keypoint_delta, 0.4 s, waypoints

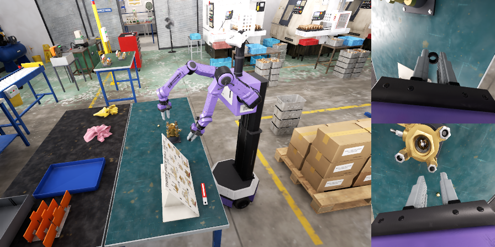R -199 793 1291, 0 100 0, -81 -1 -58, 29. L -17 890 1136, -55 83 3, 83 55 6, 21. Base. Camera 982, -3 55 83, 100 6 0

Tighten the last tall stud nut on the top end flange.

R478528533485500515516500486 L527540564407427488444418489 B500500500
